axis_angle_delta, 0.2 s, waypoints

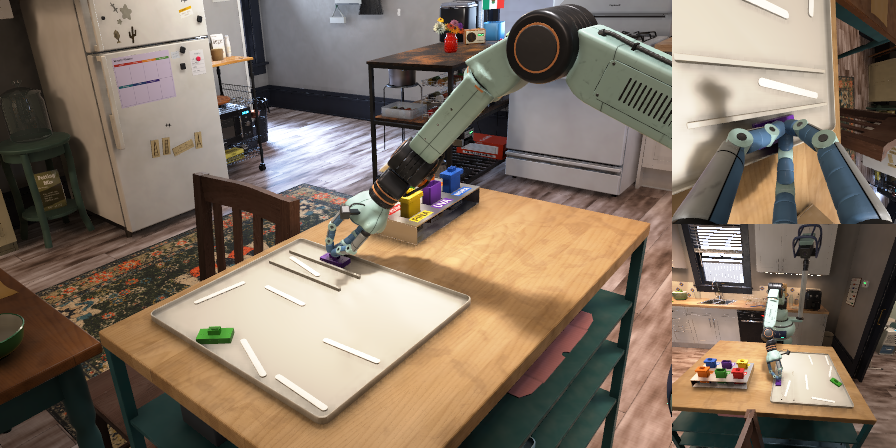R 730 50 39, 56 34 -76, 77 -54 32, 0, tips 0 -6 147, 7 4 149, -4 5 147. Base. Camera -38 828 574, 64 -65 -40, -73 -68 -6

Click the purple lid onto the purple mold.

position: -2.6 0.0 -0.4; rotation: -0.01 0.97 0.24 0.4; gripper: 0.1; thumb: 0.0 0.9 -0.5; index: -1.6 -0.9 -0.9; middle: 1.2 -0.9 -0.8
base: 0.0 0.0 0.0
